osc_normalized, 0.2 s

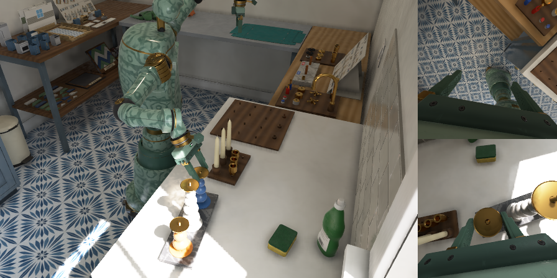R 252 -784 168, 45 -22 -87, -43 -90 1, 58. L 482 307 313, 1 0 -100, 0 -100 0, 110. Base. Camera 254 -1670 945, 2 81 -59, 100 -3 1

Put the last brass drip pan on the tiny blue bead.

[-0.005, 0.000, -0.062, 0.001, -0.013, 0.000, -0.33, 0.000, 0.000, 0.000, 0.000, 0.000, 0.000, -1.00, 0.000, 0.000, 0.000]
